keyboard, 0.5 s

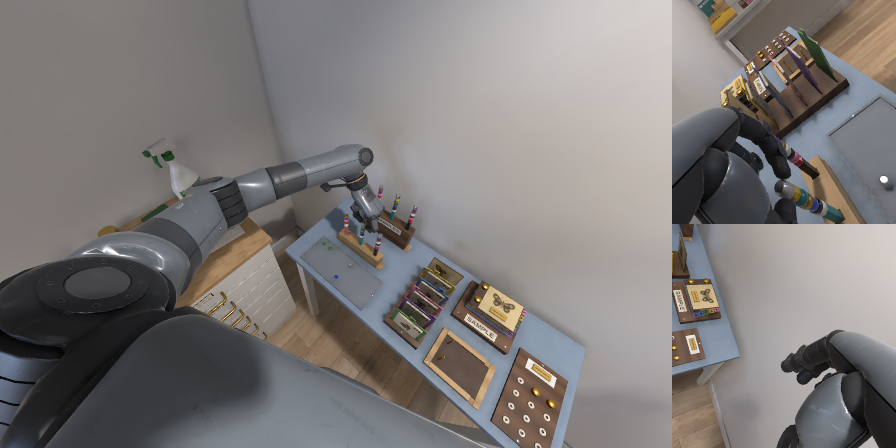R 708 199 -139, 1 96 -28, 13 28 95, 96, tips 17 -13 122, 29 106 123, 6 107 125, -18 107 121. L 91 602 452, -1 100 2, -73 -2 68, 8, tips 17 -28 107, 25 -62 109, 6 -45 64, -13 -42 57. Base. Head 22 53. Camera 1559, 0 80 60, 100 0 0

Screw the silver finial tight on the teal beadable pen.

L> a4 w2 q52 thumb 0 -1 0 middle 0 0 7 ring 0 1 7
